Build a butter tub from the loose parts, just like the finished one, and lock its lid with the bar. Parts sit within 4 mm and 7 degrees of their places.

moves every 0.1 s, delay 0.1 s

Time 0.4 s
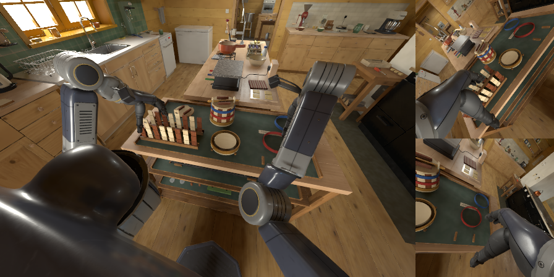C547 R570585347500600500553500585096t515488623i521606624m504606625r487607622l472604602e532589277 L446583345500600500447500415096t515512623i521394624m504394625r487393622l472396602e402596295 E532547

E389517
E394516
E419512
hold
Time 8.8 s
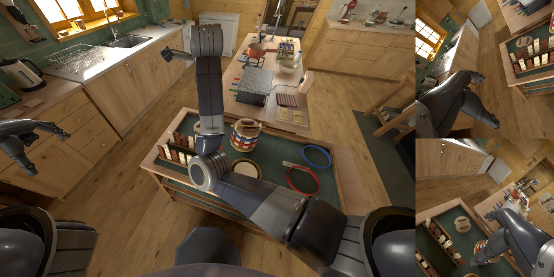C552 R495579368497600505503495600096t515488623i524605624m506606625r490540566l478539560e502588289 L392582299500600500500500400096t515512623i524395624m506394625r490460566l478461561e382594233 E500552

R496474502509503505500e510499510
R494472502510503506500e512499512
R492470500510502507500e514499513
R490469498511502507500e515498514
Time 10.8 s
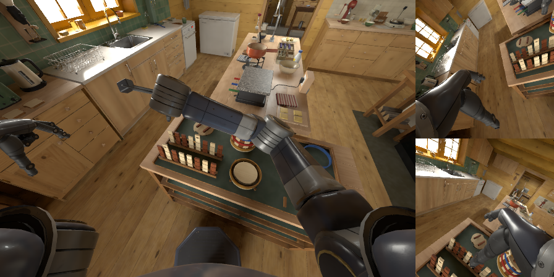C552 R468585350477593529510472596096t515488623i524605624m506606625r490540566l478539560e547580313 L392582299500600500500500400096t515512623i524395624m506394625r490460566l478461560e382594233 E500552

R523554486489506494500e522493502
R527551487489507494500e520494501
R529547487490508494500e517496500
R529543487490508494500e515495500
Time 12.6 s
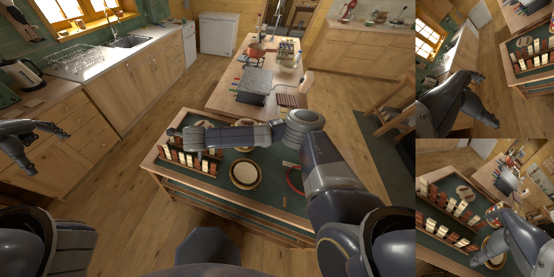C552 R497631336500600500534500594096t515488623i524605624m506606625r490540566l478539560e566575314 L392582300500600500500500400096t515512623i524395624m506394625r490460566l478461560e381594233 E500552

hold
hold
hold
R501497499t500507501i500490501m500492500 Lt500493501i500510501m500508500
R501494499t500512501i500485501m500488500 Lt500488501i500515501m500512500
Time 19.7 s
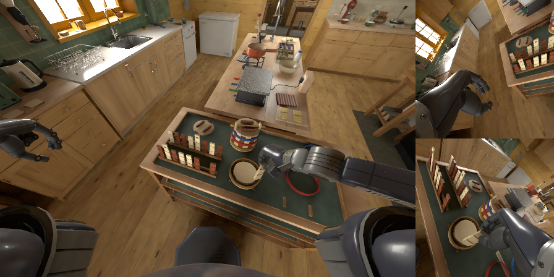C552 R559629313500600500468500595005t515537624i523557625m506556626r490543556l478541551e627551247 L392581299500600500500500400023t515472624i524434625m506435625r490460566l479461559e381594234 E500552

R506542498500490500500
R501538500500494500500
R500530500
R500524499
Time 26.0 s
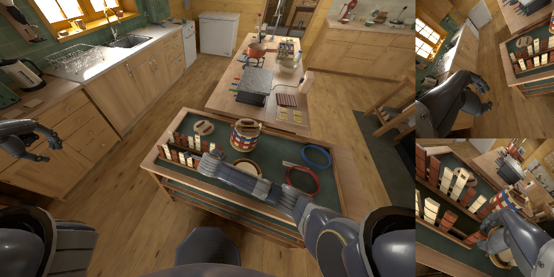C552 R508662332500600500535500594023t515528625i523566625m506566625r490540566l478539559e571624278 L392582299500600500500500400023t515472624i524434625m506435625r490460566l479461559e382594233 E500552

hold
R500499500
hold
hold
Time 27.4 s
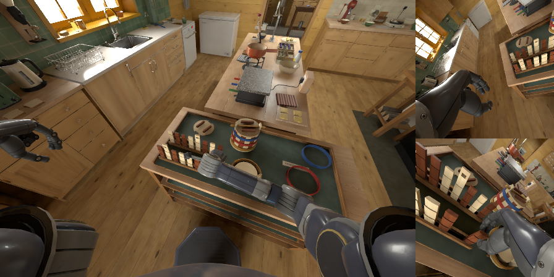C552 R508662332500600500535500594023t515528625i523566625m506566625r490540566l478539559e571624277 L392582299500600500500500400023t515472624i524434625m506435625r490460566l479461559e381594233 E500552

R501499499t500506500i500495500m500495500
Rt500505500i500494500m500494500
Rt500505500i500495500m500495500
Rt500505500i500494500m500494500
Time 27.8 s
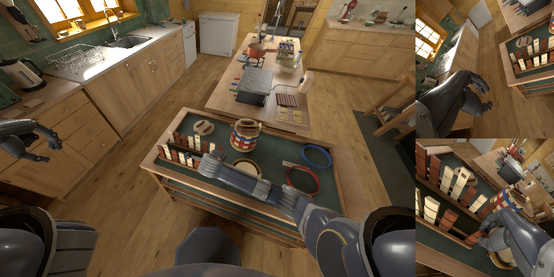C552 R508662332500600500535500594010t515535625i523560626m506560626r490540566l478539559e571624277 L392582299500600500500500400023t515472624i524434625m506435625r490460566l479461559e381594233 E500552

Rt500501499i500497499m500499499
Rt500506498m500497499r500500499
Rt501511496i499496498m500496497r500500497l501501498
Rt501514495i499495498m500494497
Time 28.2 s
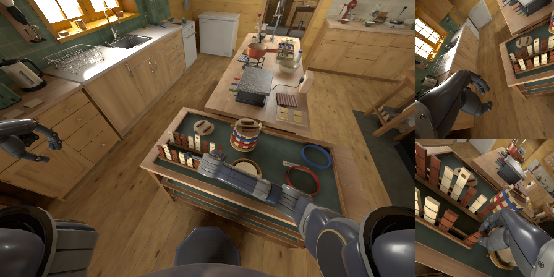C552 R508662332500600500535500594006t515535625i524557626m506557626r490540566l478539559e571624277 L392582299500600500500500400023t515472624i524434625m506435625r490460566l479461559e381594233 E500552

R501493499t501512496r500500497l501501497
R501481499t501512496i499494498r500500497
R501468499500498500500l500500498
R501458498500495500500r500500497l500500498e502489517
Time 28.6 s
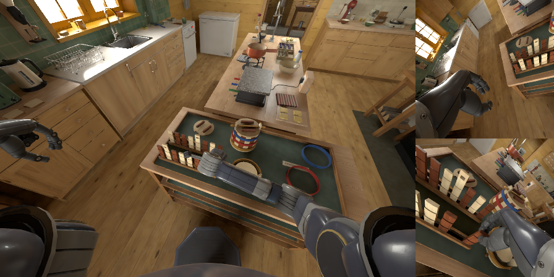C552 R508658332500600500535500594005t515537624i524557625m507557625r490540562l479540556e571624279 L392582299500600500500500400023t515472624i524434625m506435625r490460566l479461559e381594233 E500552

R501449498500490500500e505484521
R502443499500486500500r500500497l500501498e506481523
R509443497500482500500e513481518
R521448494500479500500r500501498l500501498e524483508
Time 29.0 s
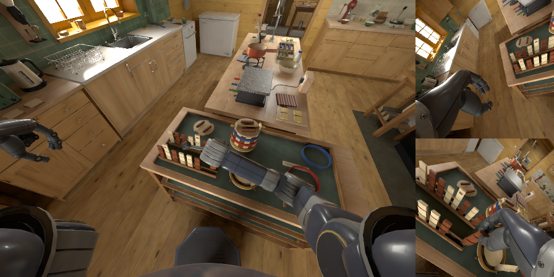C552 R508637332500600500521500598004t515537624i524557625m507557625r491540559l479540554e572617287 L392582299500600500500500400023t515472624i524434625m506435625r490460566l479461559e381594233 E500552

R537461491500479500500e536491491
R550478487500480500500e545502468
R558492485500481500500r499501499l500501498e546509449
R560498485500482500500e539511438
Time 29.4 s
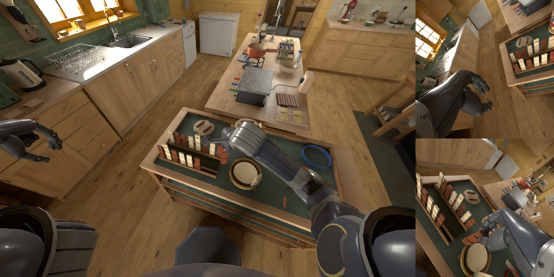C552 R522620329500600501491499600004t515537624i524557625m507557625r491541558l478541552e587614282 L392582299500600500500500400023t515472624i524434625m506435625r490460566l479461559e382594233 E500552

R560500485500483500500e529509436
R560500486500483500500r500501499
R560502486499482500500
R559507486499481499500
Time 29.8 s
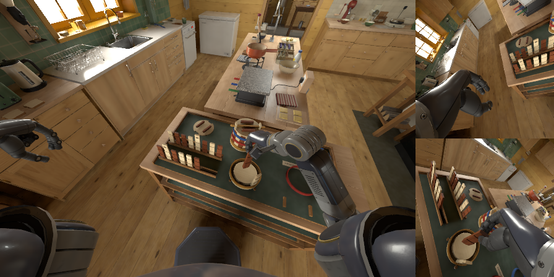C552 R547620323499600501465499594004t515537624i524557625m507557625r490542556l478542551e600618255 L392581299500600500500500400023t515472624i524434625m506435625r490460566l479461559e381594233 E500552

R551520488500480499500
R537537490500479500500
R522550494500479500500
R509555497500481499500e483510484
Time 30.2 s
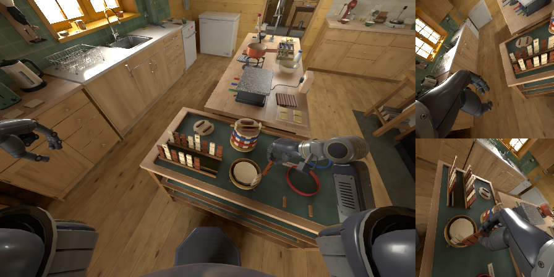C552 R568629318499600500439499579004t515537624i524557625m507557625r490542556l478542551e598621237 L392581300500600500500500400023t515472624i524434625m506435625r490460566l479461559e381594233 E500552

R502549499500485499500e487507490
R500537499500491499500e490505494
R500522499500495499500
R501509498
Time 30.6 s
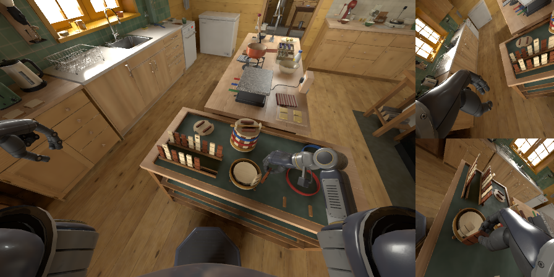C552 R571650318499600500423500564004t515537624i524557625m507557625r490542556l478542551e592624232 L392582300500600500500500400023t515472624i524434625m506435625r490460566l479461559e381594233 E500552

hold
hold
hold
hold
Rt502512496r500501500
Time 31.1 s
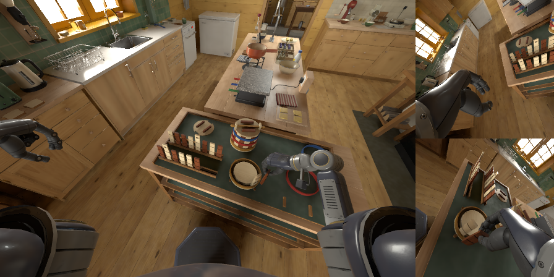C552 R571652318500600500422500563004t515537624i524557625m507557625r490542556l478542551e591625231 L392582299500600500500500400023t515472624i524434625m506435625r490460566l479461559e381595233 E500552

hold
hold
hold
hold
R499499502503500504500
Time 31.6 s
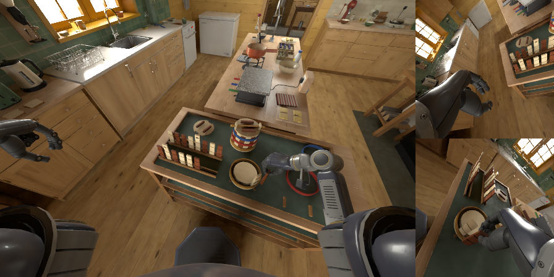C552 R571652318500600500422500563005t516537624i524557625m507557625r490543556l478542551e591625231 L392582299500600500500500400023t515472624i524434625m506435625r490460566l479461559e381594233 E500552

R498499504506500508500
R497500504505500507500
R497501503504500504500
R498503501502500503500
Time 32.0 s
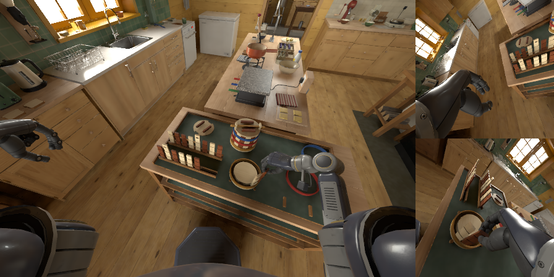C552 R569652320492599506423490563005t516537624i524557625m507557625r490543556l478542551e588626231 L392582299500600500500500400023t515472624i524434625m506435625r490460566l479461559e381594233 E500552

R500504499501500502500
R501504498
R501503498
R502502497
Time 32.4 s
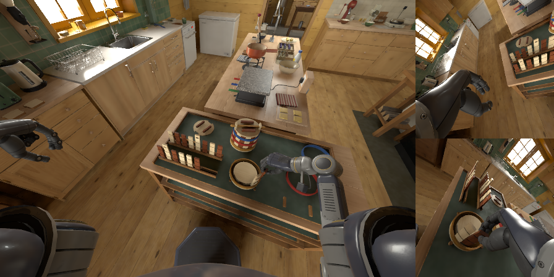C552 R569654320489599508423487562005t516537624i524557625m507557625r490543556l478542551e586627230 L392582299500600500500500400023t515472624i524434625m506435625r490460566l479461559e381594233 E500552

R503502497499501499500
R499505499498502497500
R494508502497503495500
R492509503496503495500
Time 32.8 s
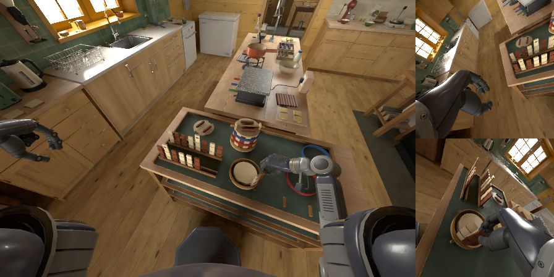C552 R569656320492600506424491564005t516537624i524557625m507557625r490543556l478542551e585627230 L392582300500600500500500400023t515472624i524434625m506435625r490460566l479461559e381594233 E500552

R493509502497502496500
R496506501498502498500
R499503500499501499500
hold
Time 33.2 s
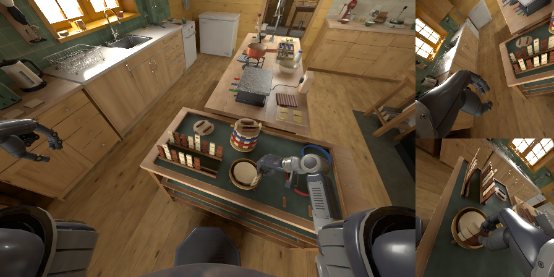C552 R567659321497600501426497567005t516537624i524557625m507557625r490543556l478542551e585628231 L392582299500600500500500400023t515472624i524434625m506435625r490460566l479461559e381594233 E500552

hold
R501500499
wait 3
Rt501506498i499497499m499497499
Rt499500500i500499500m500499500
Rt500498500i500502500m500502500
R500497499t500498500i500503500m500503500
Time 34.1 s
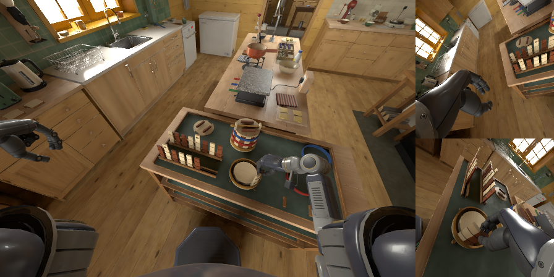C552 R567660321498600501426497567006t516536624i524557626m507557626r490543556l478542551e585628231 L392582299500600500500500400023t515472624i524434625m506435625r490460566l479461559e381594233 E500552

R500487499t500497500i500504500m500504500
R499474500500503500500t500493500i500507500m500507500r500499502l500499501
R491465505500510500500r500500504l501497503
R479464512500517500500r500499505l500499504
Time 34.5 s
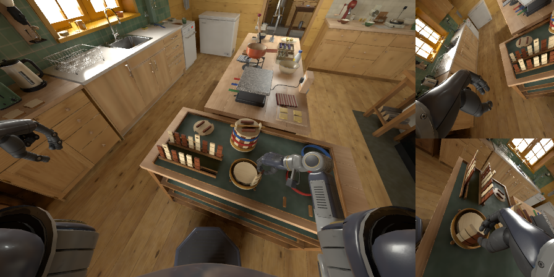C552 R566654321498600501427497568014t515532625i524562626m507562625r490543556l478542551e587627232 L392582299500600500500500400023t515472624i524434625m506435625r490460566l479461559e381594233 E500552

R464477522499520500500r500499503l500499503e501502524
R452492530499521500500r500497504l500499506e497503533
R448498533500520500500r500498504e493502539
R448500532501520500500r500499504e492499544
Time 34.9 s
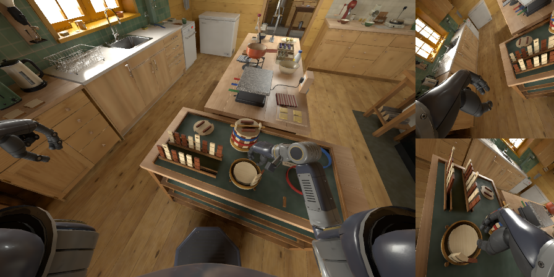C552 R552644330499600500448499586022t515528624i524565626m507565625r490541561l478540556e587628243 L392582300500600500500500400023t515472624i524434625m506435625r490460566l479461559e381594234 E500552

R450500532500520500500m499500500
R450500532500519500500
R449500532501519500500r500500501
R448501533501520500500
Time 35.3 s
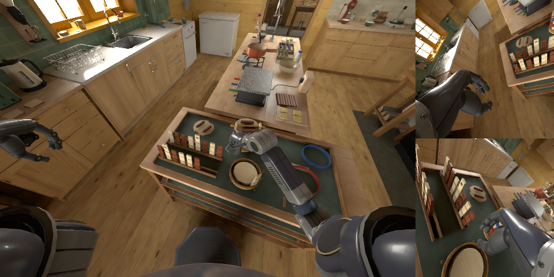C552 R530644344499600500475500597023t515528624i524565626m506566625r490540565l478539559e583625265 L392582299500600500500500400023t515472624i524434625m506435625r490460566l479461559e381594233 E500552

R447500534500521500500e465477559
R447500534500521500500e457473556
R447500534501520500500e448471548
R448500533501520500500
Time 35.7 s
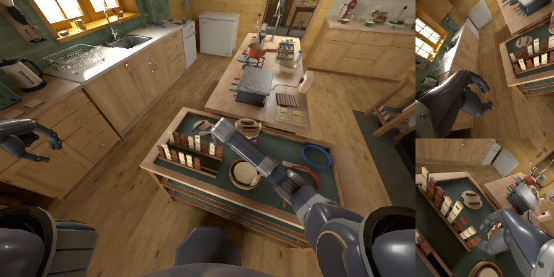C552 R507644359500600500505500600023t515528624i524565626m506566625r490540566l478539559e568616289 L392582299500600500500500400023t515472624i524434625m506435625r490460566l479461559e381594233 E500552

R457505527500519500500
R468512520500516500500
R484519511500510500500
R497522503
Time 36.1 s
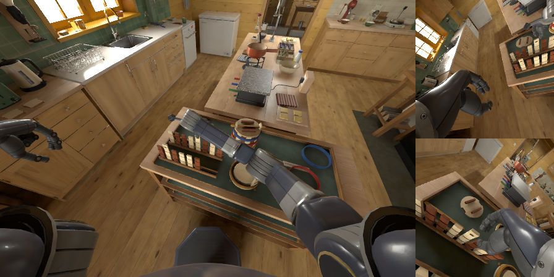C552 R487646371500600500531500595023t515528624i524565626m506566625r490540566l478539559e545605301 L392582299500600500500500400023t515472624i524434625m506435625r490460566l479461559e382594233 E500552

R504516500
hold
R503501499
R501500499
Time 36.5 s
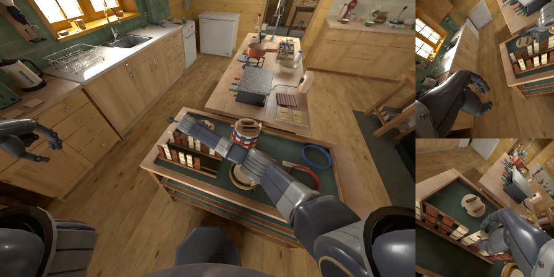C552 R486652372500600500534500594023t515528624i524565626m506566625r490540566l478539559e542605301 L392581299500600500500500400023t515472624i524434625m506435625r490460566l479461559e381594233 E500552

hold
hold
hold
hold
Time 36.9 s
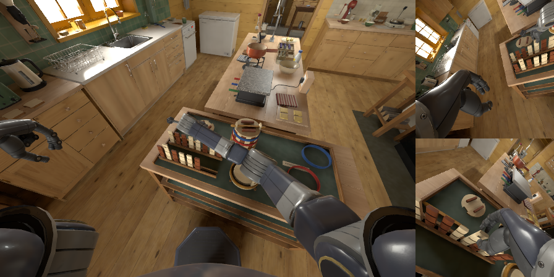C552 R486653372500600500534500594023t515528624i524565626m506566625r490540566l478539559e542605301 L392582299500600500500500400023t515472624i524434625m506435625r490460566l479461559e382594233 E500552

Rt500505500i500494500m500495500
hold
Rt500505500i500494500m500495500
Rt500505500i500494500m500494500
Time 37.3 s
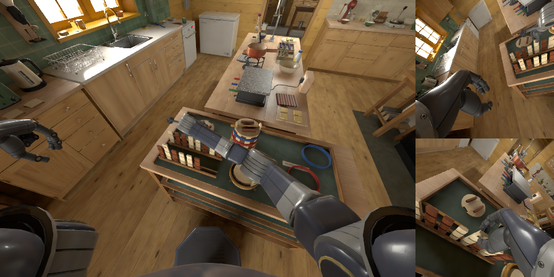C552 R486653372500600500534500594014t515532625i524560626m506561626r490540566l478539559e542605301 L392582299500600500500500400023t515472624i524434625m506435625r490460566l479461559e381594233 E500552

Rt500505500i500494500m500495500
Rt500505500i500494500m500494500
Rt499500500i500498500m500497500
Rt500505498i499497498m500498498
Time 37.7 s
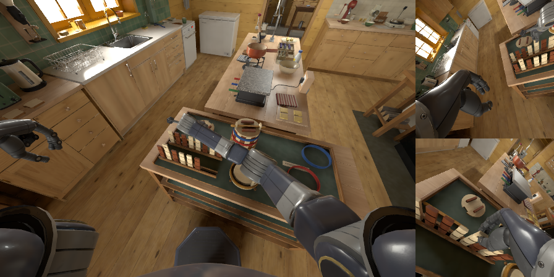C552 R486652372500600500534500594006t515535625i524555626m506556626r490540566l478539559e542605301 L392582299500600500500500400023t515472624i524434625m506435625r490460566l479461559e382594233 E500552

Rt501511496i498496497m500497497r500500498l501501498
Rt501514495i498495498m500496497r500500497
R501494499i499494498m500495498l501501497
R501482499r500500497
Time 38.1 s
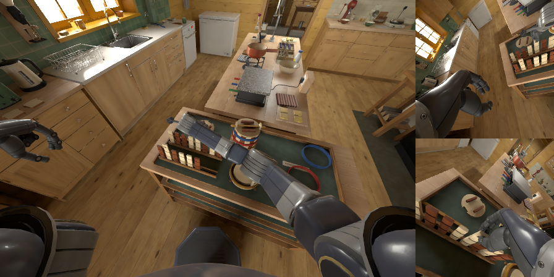C552 R486653372500600500534500594005t515536624i523556626m506556625r490540564l479540557e542605301 L392582299500600500500500400023t515472624i524434625m506435625r490460566l479461559e382594233 E500552

R501470499t501511497r500500497l500500498
R501460498r500500497l500500498e501486510
R501454498500498500500e503483511
R501449499500493500500r500500497l500501498e505483511
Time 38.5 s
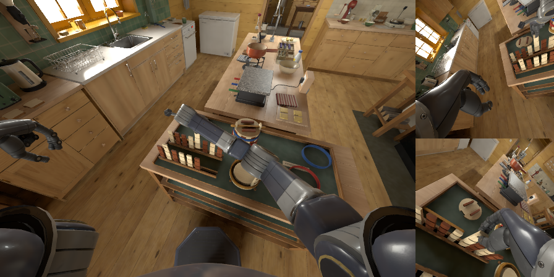C552 R486639372500600500534500594005t515536624i524555626m507557625r490540561l479540555e542602303 L392582299500600500500500400023t515472624i524434625m506435625r490460566l479461559e382594233 E500552

R506448497500486500500e513486510
R516449491500479500500
R530457484500476500500m499494497r500501498l500501498
R544476476500476500500
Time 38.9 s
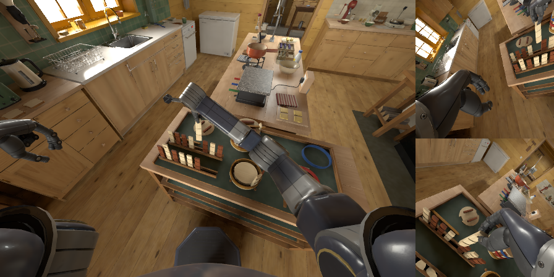C552 R490617370500600501510499599005t515536624i524555626m506557625r490540558l479541553e549596307 L392582299500600500500500400023t515472624i524434625m506435625r490460566l479461559e382594233 E500552

R554493471500477500500
R557500469499478500500r499501499l500500499e554524472
R557501469499479500500e550521468
R556501469499479500500e543520464
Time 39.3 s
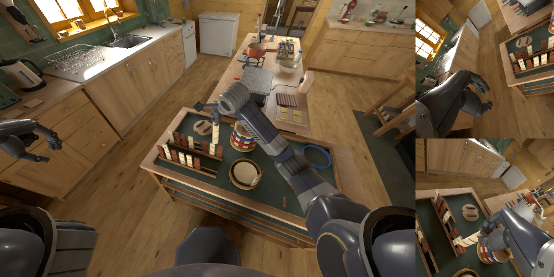C552 R512613358500600501477499597005t515536624i524555626m506556625r490541556l478542551e571605299 L392581299500600500500500400023t515472624i524434625m506435625r490460566l479461559e381594233 E500552

R556501470499479500500r500502499e537518461
R557501470499479500500e532515460
R557501469499479500500e527512461
R557501469499478500500
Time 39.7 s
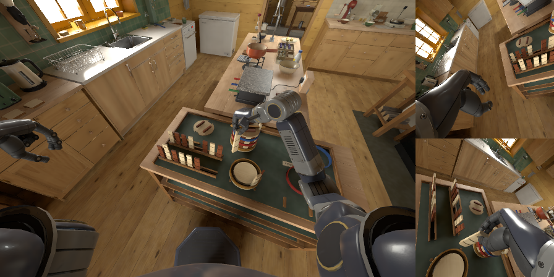C552 R537613346500600501448499585005t515536624i524555626m506556625r490543556l478542551e588613282 L392582299500600500500500400023t515472624i524434625m506435625r490460566l479461559e381594233 E500552

R557501470499478500500
R557501470499479500500
R555504471499478500500e525494469
R552513472499476500500e533485464
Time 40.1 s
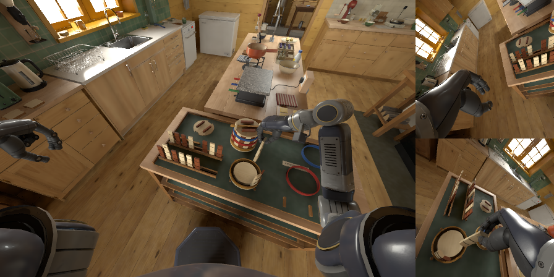C552 R560614333500600501423499564005t515536624i524555626m506556625r490543556l478542551e596616267 L392582299500600500500500400023t515472624i524434625m506435625r490460566l479461559e381595233 E500552

R543525477499476500500e528486466
R525541487499478500500e509498478
R508548495499482500500e495508489 L500499499
R500542499500490500500
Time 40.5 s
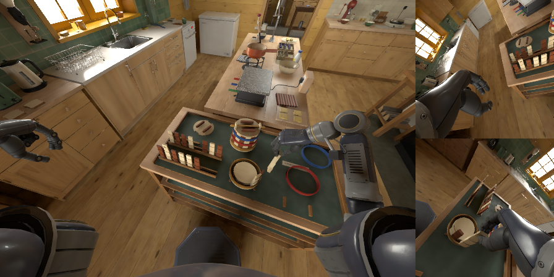C552 R575627326500600500406500535005t515536624i524555626m506556625r490543556l478542551e605613254 L392581299500600500500500400023t515472624i524434625m506435625r490460566l479461559e381595233 E500552

R499533500500496500500
R500526499
R501519499
R501510499
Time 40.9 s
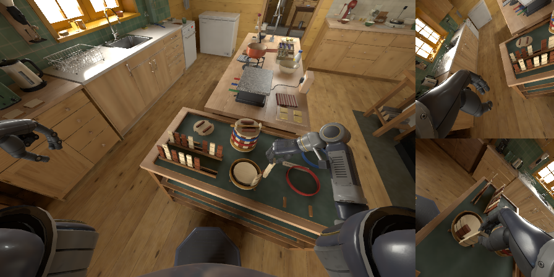C552 R575641325499600500404499529005t515536624i524555626m506556625r490543556l478542551e601617251 L392582299500600500500500400023t515472624i524434625m506435625r490460566l479461559e381594233 E500552

hold
hold
hold
hold
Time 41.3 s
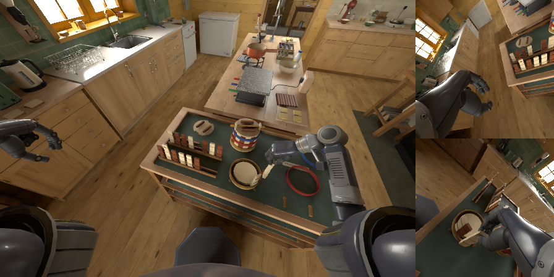C552 R575643326500600500404500529005t515536624i524555626m506556625r490543556l478542551e600618251 L392581299500600500500500400023t515472624i524434625m506435625r490460566l479461559e381594233 E500552

hold
R500499499
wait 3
Rt502511496i498493498m500495498
hold
hold
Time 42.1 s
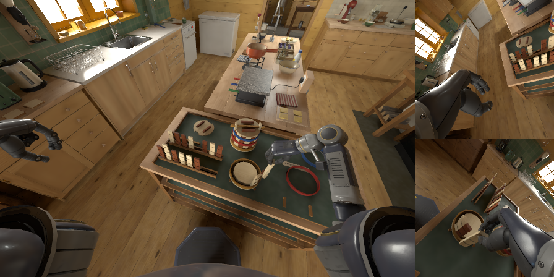C552 R575643326500600500404500529005t515536624i524555626m506556625r490543556l478542551e600618251 L392582299500600500500500400023t515472624i524434625m506435625r490460566l479461559e381594233 E500552

hold
R499500500501502504500
R497500501501503508500
R497501500501502508500
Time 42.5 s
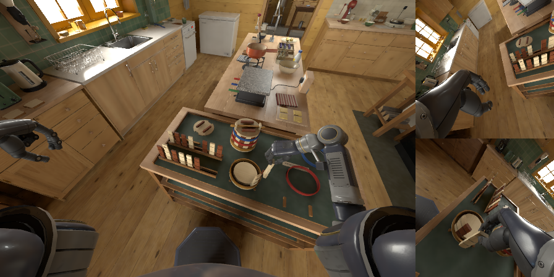C552 R575643326498600501405497530005t515536624i524555626m506556625r490543556l478542551e600619250 L392582299500600500500500400023t515472624i524434625m506435625r490460566l479461559e381594233 E500552

R498502500501501505500
R499503499501500503500
R500503499501500502500
R501503499
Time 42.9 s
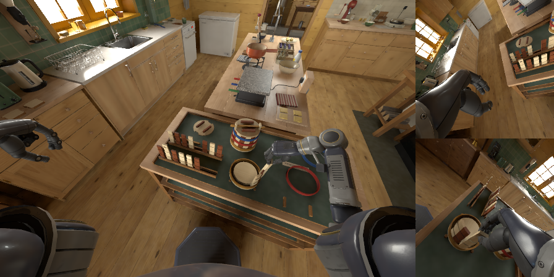C552 R573644326489599502406489531005t515536624i524555626m506556625r490543556l478542551e597621249 L392581299500600500500500400023t515472624i524434625m506435625r490460566l479461559e381594233 E500552

R501503498
R502503497
R503502497500501499500
R498506499499502496500
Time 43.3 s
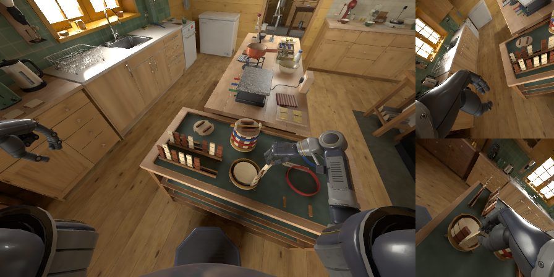C552 R573645326488599503406488532004t515536624i524555626m506556625r490543556l478542551e597621249 L392582299500600500500500400023t515472624i524434625m506435625r490460566l479461559e381594233 E500552

R492510500498503494500
R489512500498503494500
R491509501499503495500
R495505500499502497500
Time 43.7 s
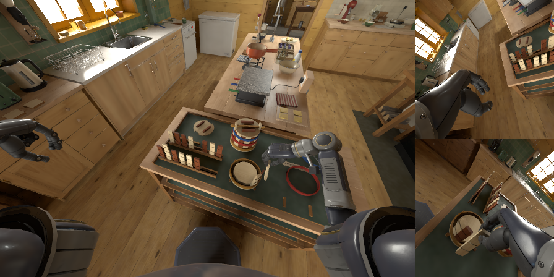C552 R571648326495600501407495535001t516538623i524554626m506555625r490543556l478542551e595623248 L392582299500600500500500400023t515472624i524434625m506435625r490460566l479461559e381594233 E500552

R498503499
hold
R500500499
hold
